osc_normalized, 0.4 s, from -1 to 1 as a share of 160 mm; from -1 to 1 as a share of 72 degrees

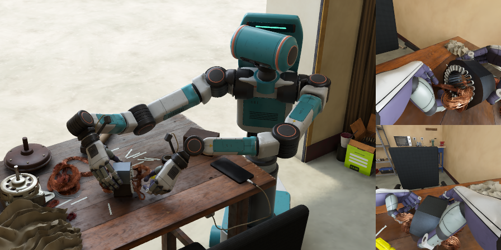R 616 -456 84, -14 60 -79, 97 24 0, 93, tips 21 -13 122, 23 104 119, 5 108 121, -12 107 119, -28 98 101. L 602 -376 36, -6 -81 -58, -98 -6 19, 5, tips 20 -29 104, 18 -62 105, 6 -37 86, -9 -31 79, -18 -32 71. Camera 2106 51 1145, -86 -16 -49, -18 98 0

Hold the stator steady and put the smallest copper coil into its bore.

[0.000, 0.000, 0.000, 0.000, 0.000, 0.000, -0.93, -0.016, 0.002, 0.001, 0.000, 0.000, 0.000, 0.000, 0.000, 0.000, 0.001, 0.006, 0.000, 0.000, 0.000, 0.000, -0.026, 0.123, 0.030, 0.003, 0.012, 0.002, 0.92, -0.015, -0.029, -0.002, 0.000, 0.000, 0.000, 0.000, 0.000, 0.000, 0.000, 0.000, 0.000, 0.000, 0.000, 0.000]
